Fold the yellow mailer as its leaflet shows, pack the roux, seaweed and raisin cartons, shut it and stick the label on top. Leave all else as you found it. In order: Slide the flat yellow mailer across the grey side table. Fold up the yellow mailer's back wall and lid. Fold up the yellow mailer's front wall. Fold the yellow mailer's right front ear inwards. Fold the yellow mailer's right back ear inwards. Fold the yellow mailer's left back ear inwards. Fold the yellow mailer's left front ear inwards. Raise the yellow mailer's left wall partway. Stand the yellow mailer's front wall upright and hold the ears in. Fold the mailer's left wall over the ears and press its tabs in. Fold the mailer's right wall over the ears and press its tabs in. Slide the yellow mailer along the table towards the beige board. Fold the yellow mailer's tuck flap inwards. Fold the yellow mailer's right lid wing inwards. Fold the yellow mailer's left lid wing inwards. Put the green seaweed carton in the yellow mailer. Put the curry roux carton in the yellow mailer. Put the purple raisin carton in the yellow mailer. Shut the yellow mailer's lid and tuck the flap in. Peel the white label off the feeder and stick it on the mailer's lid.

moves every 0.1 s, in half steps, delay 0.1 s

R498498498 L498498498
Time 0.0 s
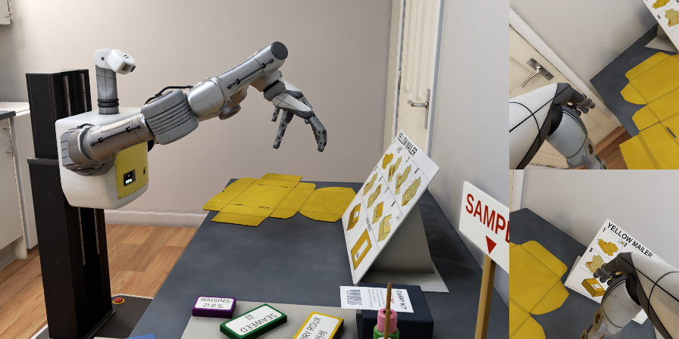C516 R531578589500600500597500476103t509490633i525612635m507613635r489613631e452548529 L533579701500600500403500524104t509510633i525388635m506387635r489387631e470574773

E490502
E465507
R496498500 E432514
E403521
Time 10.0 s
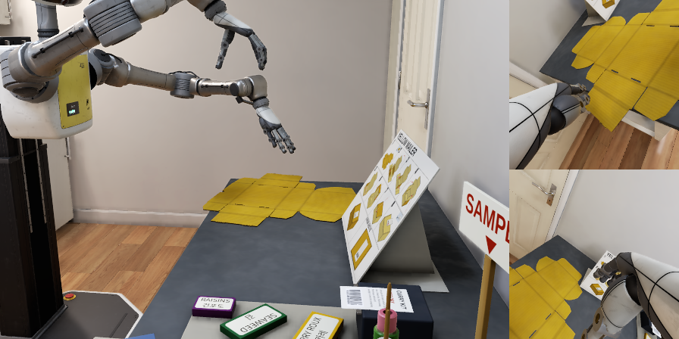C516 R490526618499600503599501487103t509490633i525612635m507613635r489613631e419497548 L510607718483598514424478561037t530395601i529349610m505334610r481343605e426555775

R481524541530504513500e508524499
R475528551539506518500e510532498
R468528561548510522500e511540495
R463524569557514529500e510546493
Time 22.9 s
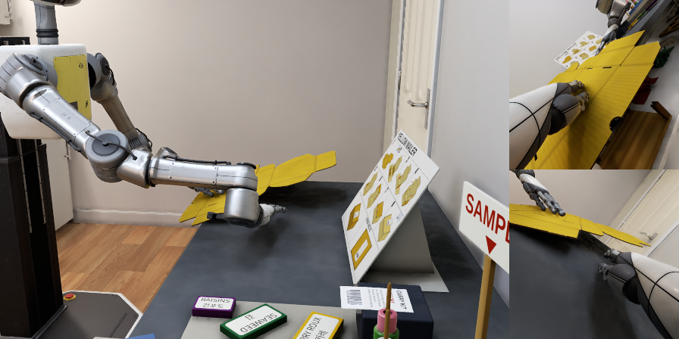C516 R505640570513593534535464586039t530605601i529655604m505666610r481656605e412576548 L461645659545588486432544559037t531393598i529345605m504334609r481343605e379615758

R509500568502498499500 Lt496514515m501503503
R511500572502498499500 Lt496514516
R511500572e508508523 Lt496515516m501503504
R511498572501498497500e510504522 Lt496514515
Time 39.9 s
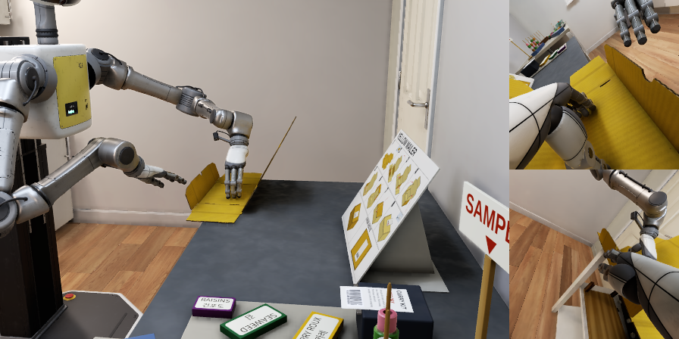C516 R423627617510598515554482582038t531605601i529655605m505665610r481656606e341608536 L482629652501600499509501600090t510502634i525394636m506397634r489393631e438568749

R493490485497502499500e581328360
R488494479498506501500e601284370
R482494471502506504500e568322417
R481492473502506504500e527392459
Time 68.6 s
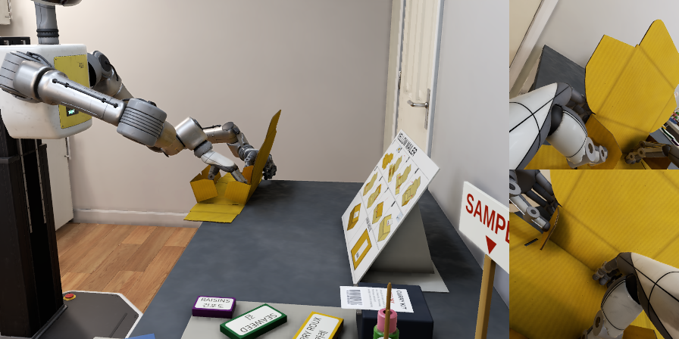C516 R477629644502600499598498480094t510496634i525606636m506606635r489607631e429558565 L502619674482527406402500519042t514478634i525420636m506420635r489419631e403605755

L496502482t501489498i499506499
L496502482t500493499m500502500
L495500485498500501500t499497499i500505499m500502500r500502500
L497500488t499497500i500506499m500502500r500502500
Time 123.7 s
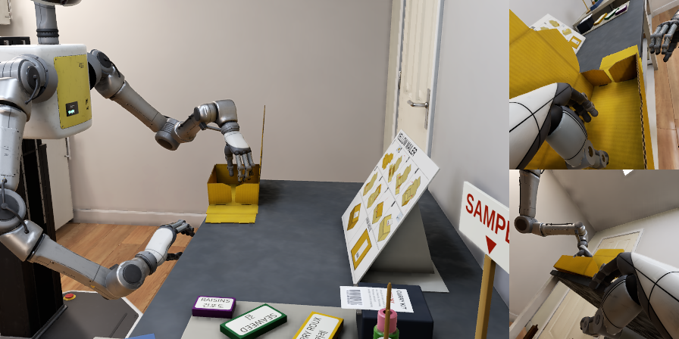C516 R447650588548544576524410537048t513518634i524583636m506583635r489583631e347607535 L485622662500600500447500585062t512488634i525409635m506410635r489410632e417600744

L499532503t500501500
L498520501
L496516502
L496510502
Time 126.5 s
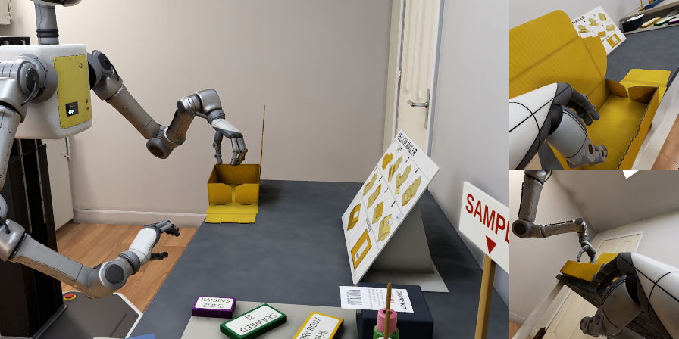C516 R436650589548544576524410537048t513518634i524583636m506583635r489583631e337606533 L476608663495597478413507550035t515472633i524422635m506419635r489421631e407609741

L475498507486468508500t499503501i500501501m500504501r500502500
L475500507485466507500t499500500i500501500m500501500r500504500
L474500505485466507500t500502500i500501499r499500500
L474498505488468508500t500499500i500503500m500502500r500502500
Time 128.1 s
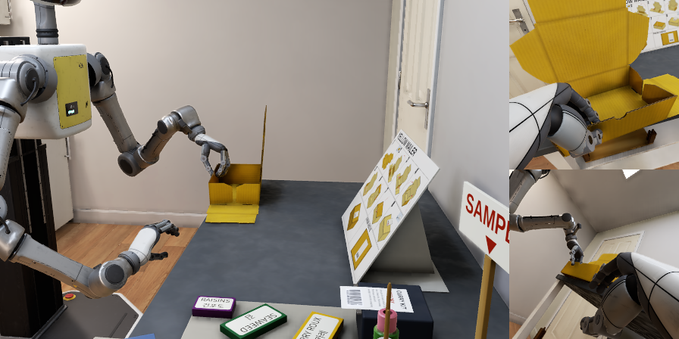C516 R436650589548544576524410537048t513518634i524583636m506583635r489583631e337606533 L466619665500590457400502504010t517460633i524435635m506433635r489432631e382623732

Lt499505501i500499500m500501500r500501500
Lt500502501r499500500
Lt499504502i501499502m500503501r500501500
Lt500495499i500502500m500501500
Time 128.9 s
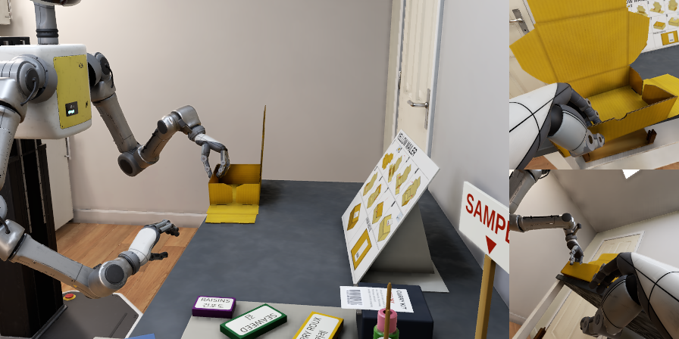C516 R436650589548544576524410537048t513518634i524583636m506583635r489583631e337606533 L466619665500590457400502504004t517458633i525438635m506436634r489437631e382623732

Lt499501500m500499500r500502500
Lt500489496i499506498m500502499r500503500
Lt503474488i498515494m500508497r500501500
Lt504468484i497518492m500510496r500503500
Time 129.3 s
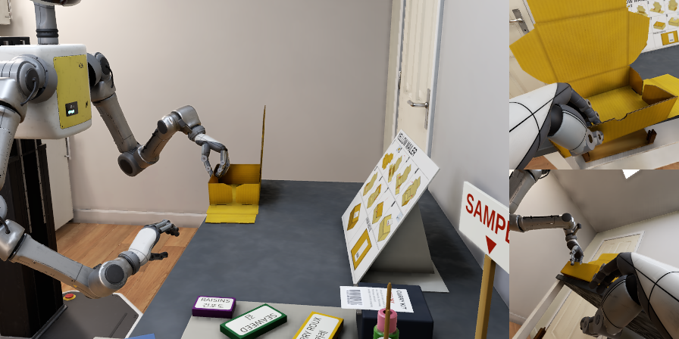C516 R436650589548544576524410537048t513518634i524583636m506583635r489583631e337606533 L466619665500590457400502504000t518454632i524440634m506439634r489439632e382623732

Lt503473486m500507497r500506497
Lt503473486r500507497
Lt504468481i498521490m499509496r500508497
Lt504467481r500506498
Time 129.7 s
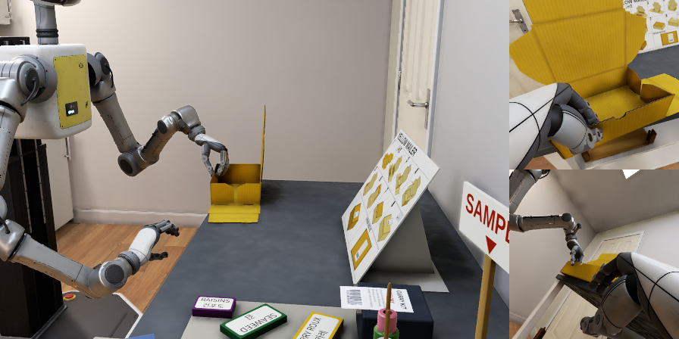C516 R436650589548544576524410537048t513518634i524583636m506583635r489583631e337606533 L466619665500590457400502504000t518453632i524440634m507440634r489440631e382623732

Lt504466480i497522489m499510495
Lt504466480i494521490m500509496r500506498
Lt504465480
Lt504466480r500507497
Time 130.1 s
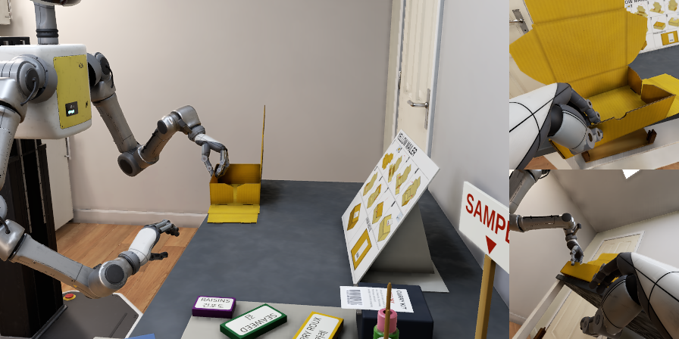C516 R436650589548544576524410537048t513518634i524583636m506583635r489583631e337606533 L466619665500590457400502504000t518453632i524440634m507440634r489440631e382623732

Lt504466480i497522489
Lt504466480
Lt504466480
Lt504466480
Lt504466480
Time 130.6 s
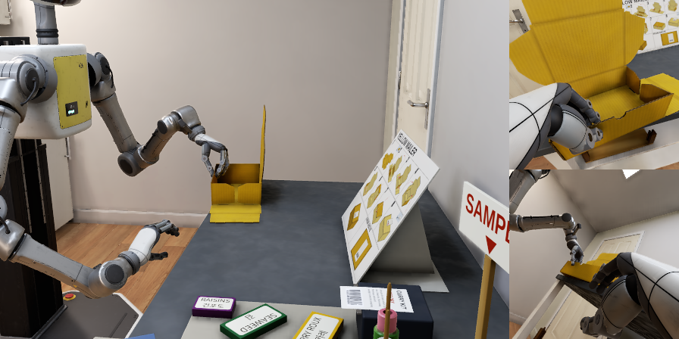C516 R436650589548544576524410537048t513518634i524583636m506583635r489583631e337606533 L466619665500590457400502504000t518453632i526440634m507440634r489441631e382623732

L499500503t504466480
Lt504466480
Lt504466480
Lt504466480
Lt504466480
Lt504466480
L495498504500502500500t504466480
L493498508500506500500t504466480
L491498509500508500500t504466480
L489498509500508500500t504466480
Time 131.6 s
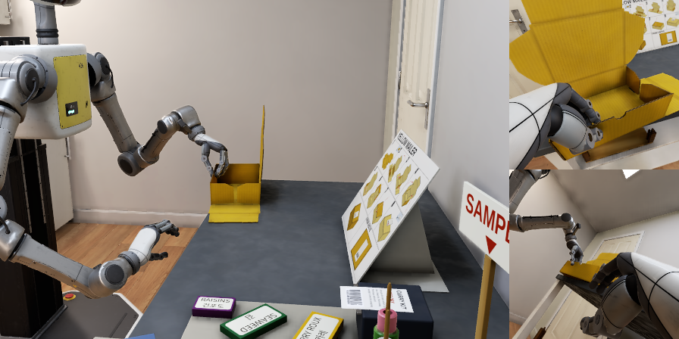C516 R436650589548544576524410537048t513518634i524583636m506583635r489583631e337606533 L466619665500590457400502506000t518453632i526440634m507440634r489441631e382623733

L491498509500508500500t504466480
L492500506500508500500t504466480
L494500505500506500500t504466480
L495498504t504466480
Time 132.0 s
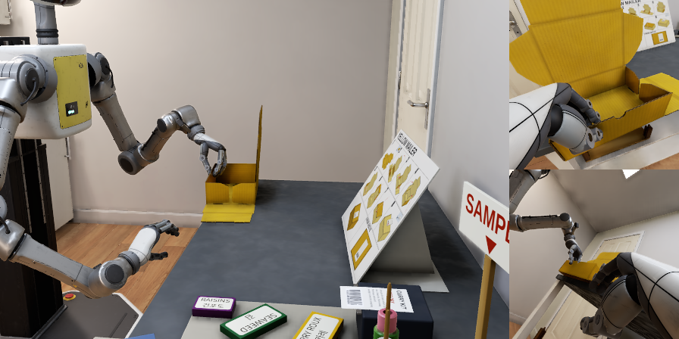C516 R436650589548544576524410537048t513518634i524583636m506583635r489583631e337606533 L464619667497591458401502512000t518453632i526440634m507440634r489441631e381623737

Lt504466480
Lt504466480
Lt504466480
L499498503500502500500t504466480
Lt504466480
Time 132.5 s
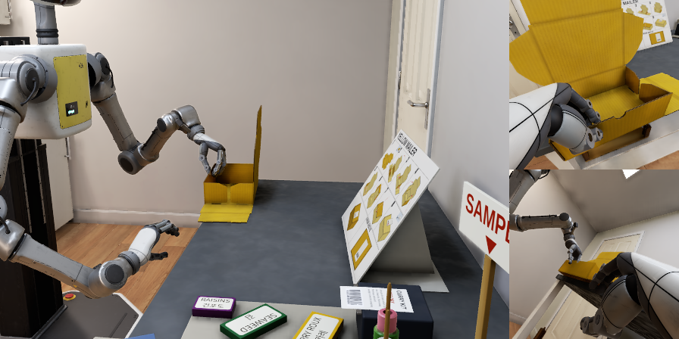C516 R436650589548544576524410537048t513518634i524583636m506583635r489583631e337606533 L463619667497590458401502513000t518453632i526440634m507440634r489441631e381623737

Lt504466480i495523488
R506498504 Lt502477488i496515493m499506497r500504499
R530498513500504500500 L498500501500498500500t500494498i499504499m500501500r500501500
R543498518500508500500 L501500502500494500500t500501500i501500500m500499500r500499500
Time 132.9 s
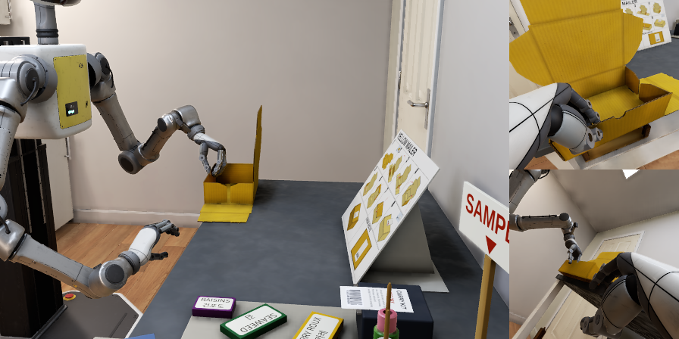C516 R437650589548544576524410537048t513518634i524583636m506583635r489583631e337607533 L463619667497590458401502513000t518453632i524440634m507440634r489441631e381622738

R530500513 L501500502501494502500i501499500
L501496502501494502500i501500500
L501488502500496500500i501500500
L501476502t500501500i501497500m500497500r500497500
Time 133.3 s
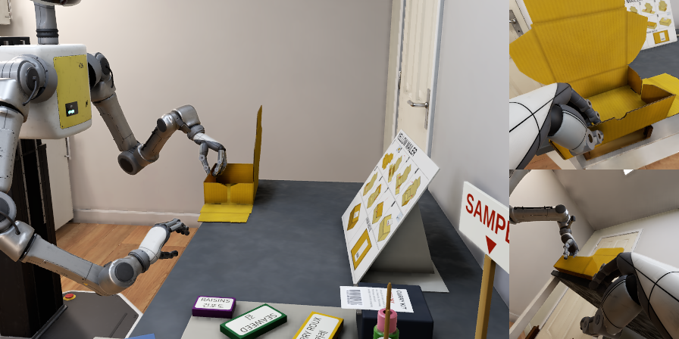C516 R443650591551544574525410536048t513518634i524583636m506583635r489583631e341609536 L464619667498591458400502509001t518456633i526439635m507439634r489439631e382623736

L498462501t499509500i500492500m500492500r500494499
L500452500t499507501i499495500m500496501
L504456500504506498500t499508501i499494500m500495501r500494500
L508468499506516495500t499505501m500497501r500496501
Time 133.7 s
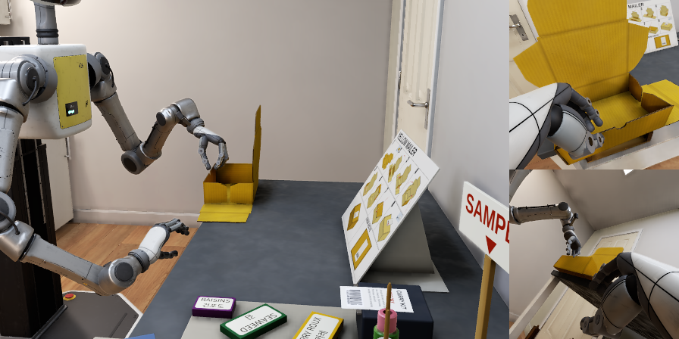C516 R443650591551544574525410536048t513518634i524583636m506583635r489583631e341609536 L464612667498591458400502508013t517462633i526433635m507433634r489435631e386622735

L514484498510524493500t499507500i500494500m500493500r500494501
L521494497512530492500t499504500i500498500m500497500r500497500
L524498496514534492500t499506500i500495500m500495500r500495500
L524500496514536492500
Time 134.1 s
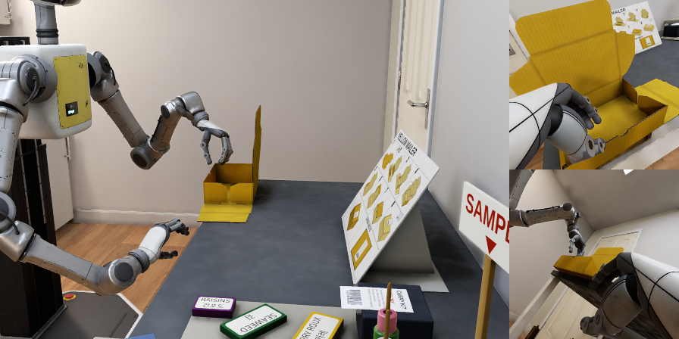C516 R443650591551544574525410536048t513518634i524583636m506583635r489583631e341609536 L468608666495594466404505528025t515469634i525428635m507428635r489428631e397615740

L522502495514536492500t499506500i500494500m500494500r500494500
L522502495514534492500t499503500i500497500m499497500r500497500
L523502496514534492500t499505500i500495500m499495500r500495500
L522500495514534492500m500497500r500497500
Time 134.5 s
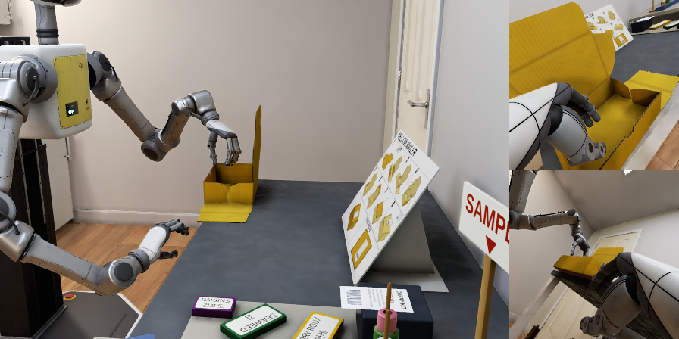C516 R443650591551544574525410536048t513518634i524583636m506583635r489583631e341609536 L473609665494598479416506553036t515474634i525422635m506422635r489423631e406608745

L522500495514534492500t499506500i500494500m500494500r500494500
L522502495514534492500t499503500i500497500m500497500r500497500
L522502495514534492500t499505500i500495500m500495500r500495500
L520508495514532492500i500498500r500498500
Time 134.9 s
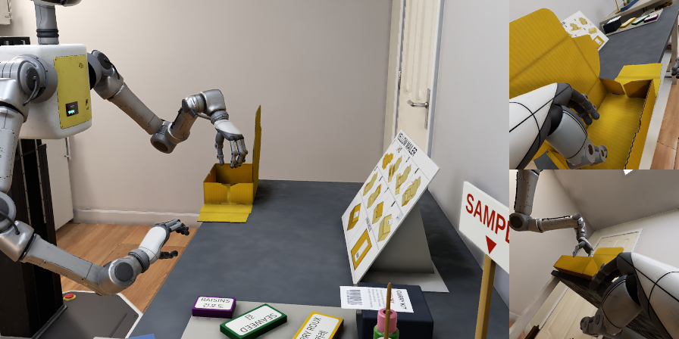C516 R443650591551544574525410536048t513518634i524583636m506583635r489583631e341609536 L478610664495599490430504572046t514479634i525417635m506417635r489418631e413602747

L518524496510528493500t499506500i500495500m500494500r500495500
L513544499506522495500t499507500i500493500m500493500r500493500
L506572499505512496500t499507500i500493500m500493500r500492500
L500582500t499505500m500497500
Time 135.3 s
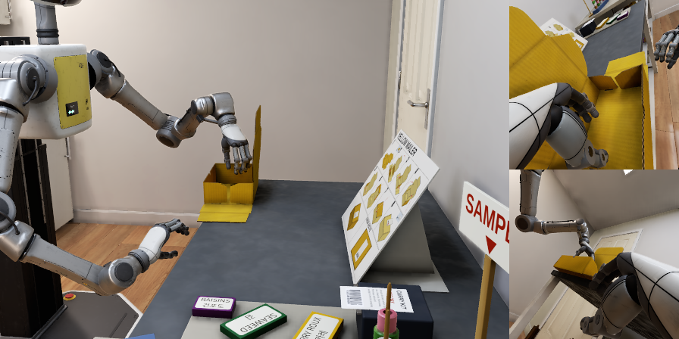C516 R443650591551544574525410536048t513518634i524583636m506583635r489583631e341609536 L483617664499600499448500586060t513487634i525410635m506410635r489411631e416599747

L498560501m500499500
L498530501
L498520501
L498516501
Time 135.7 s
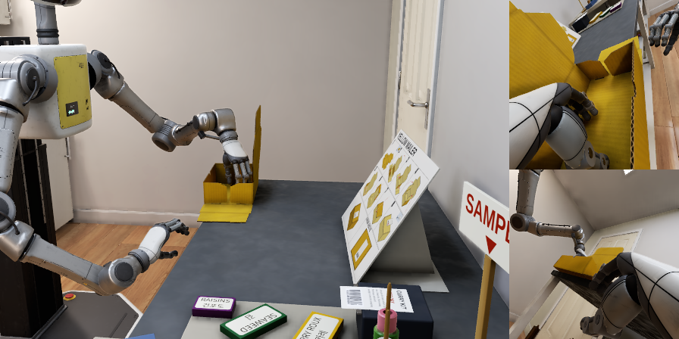C516 R443650591551544574525410536048t513518634i524583636m506583635r489583631e341609536 L483629664500600500449500586066t512490634i525408635m506408635r489407631e413602746

L497510503500502500500
hold
hold
R517498503 L499510503i499501501
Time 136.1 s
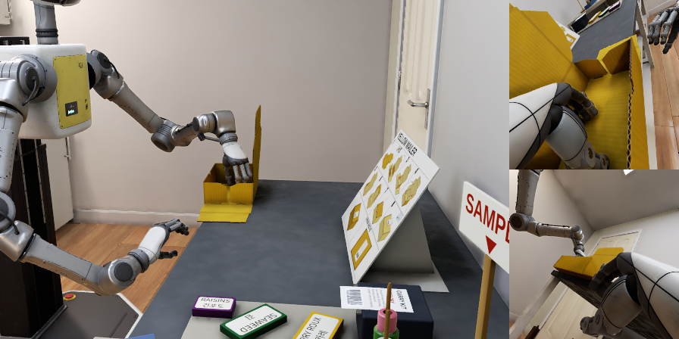C516 R443650591551544574525410536048t513518634i524583636m506583635r489583631e341609536 L483629664501600500449500586066t512490634i525407635m506408635r489407631e413602746

R533498505
R542498505500502500500 Lt500500501m501499502
R538494507 Lm501499501
R523478507500504500500
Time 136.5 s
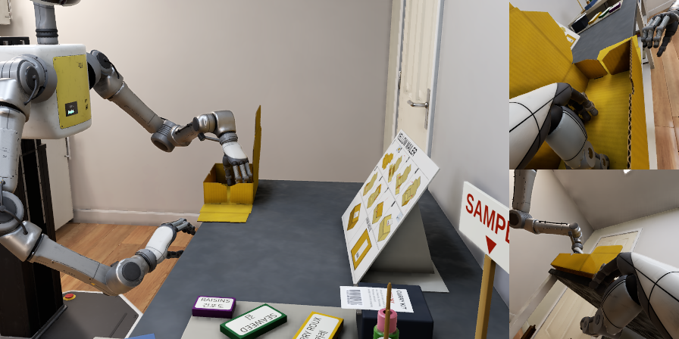C516 R450650592551544574525410536048t513518634i524583636m506583635r489583631e348610538 L483629663501600499450501586066t512491634i525408636m506409635r489407631e413602746

R508460507500506500500
R500452504498502501500 Lt500499500
R500450504496498500500
R503450503495492502500r500501500 Lt500494500i500503500m500501500
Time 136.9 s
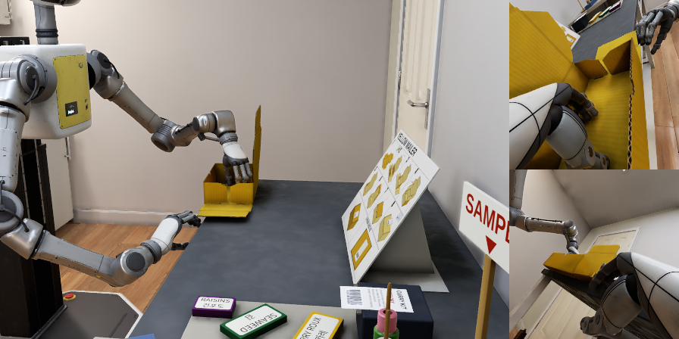C516 R452642593552545572526411536048t513518634i524583636m506583635r489583631e345607534 L483629663501600500449501586066t512491634i525408636m507408635r489407631e413602746

R507448501495484504500 Lt500489499i500506499m500503499
R510448502493478503500 Lt501487499i500507499
R509450505489472505500 Lt500488499m500503500
R509452505487470506500 Lt500491500i500503501m500500501
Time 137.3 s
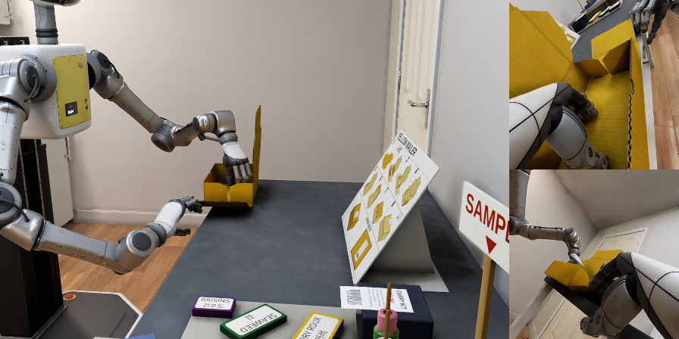C516 R453631593542550576523413544049t513518634i524583636m506583635r489583631e353597525 L483629664500600500449500586061t512488634i525411635m507411634r489407631e413602746

R509456505487468506500 Lt500496500i500501501m500499501
R508458507489466505500 Lt500498500i500499500m500498500
R509460511488466503500r500502500 Lt499500500i500498500m500498500
R512458517486466504500 Lt499501500m500498500
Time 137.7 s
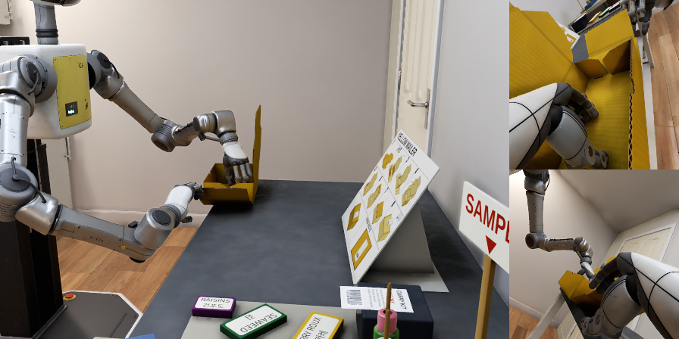C516 R454623595521558579514419556049t513518634i524583636m506583635r489583631e367586520 L483629664500600500450501586058t513486634i525412635m507411635r489407631e413602746

R512460521486468504500 Lt499502500i500498500
R507474515492480501500 Li500497500
Lm500498500
Lt499502500
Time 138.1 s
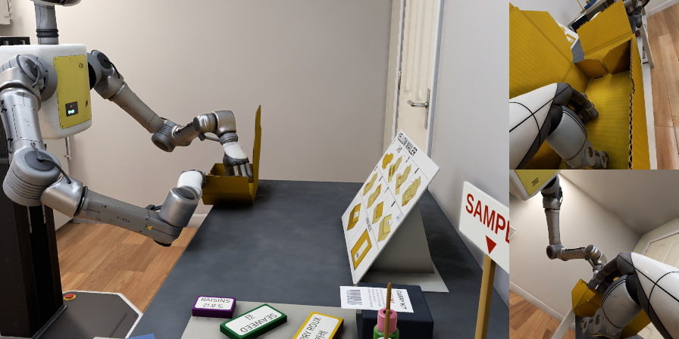C516 R455617597506564577505423564049t513518634i524583636m506583635r489584631e377580520 L483629663500600500450500586059t513486634i525412635m507410635r489407631e413602746

hold
R502496504498498501500 Lt499503500
R516486515497494499500
R532476527497490499500
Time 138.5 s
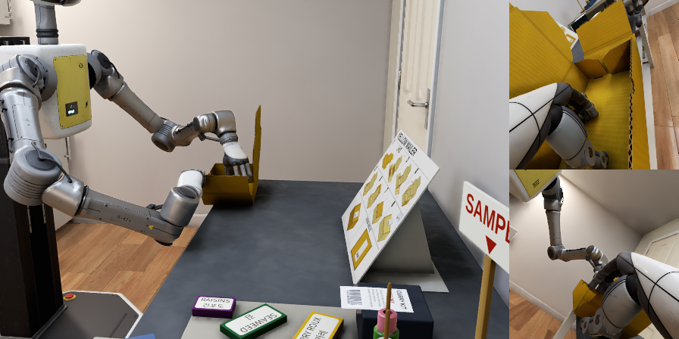C516 R455616597505564576505423564049t513518634i524583636m506583635r489584631e377579520 L483629663500600500450500586059t513486634i525412635m507409635r489407631e413602746

R542474534
R543476537
R542482538500504500500m499500501r500499500
R540486539500506500500
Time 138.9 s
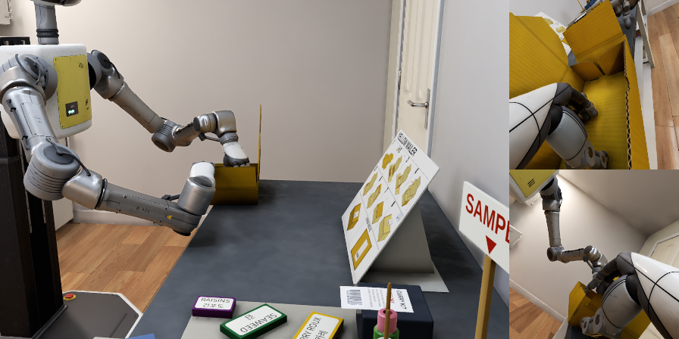C516 R463612603502565576501424565048t513518634i524583636m507583635r489585631e387578525 L483629663501600500449500586061t513486633i524409635m507408635r489407631e413602746

R537488543502506499500
R533488544500508500500
R527490545500506500500
R518494545500504500500
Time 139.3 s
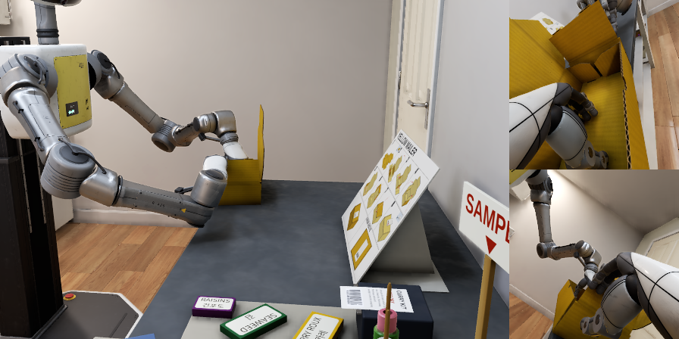C516 R472609612505564576504423564048t513518634i524582636m506583636r489584631e393579530 L483629663501600500450501586061t513486633i524409635m507408635r489407631e413602746

R511498543497504499500i501501500
R505500540493502499500
R502506539487500501500
R501514537481500502500
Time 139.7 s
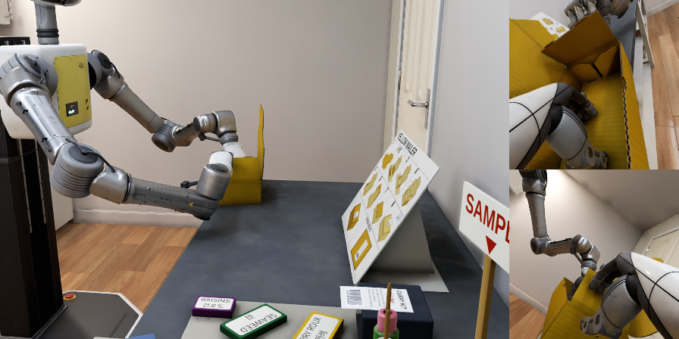C516 R475609621506566575505425566047t513518634i525580635m506583636r489584631e397580534 L483629664501600500450501586061t513486633i524409635m507408635r489407631e413602746

R502518532474500501500i500504500
R501522526468500502500
R500524520464502503500
R500526515464502503500i499500500m500501500 L495506502
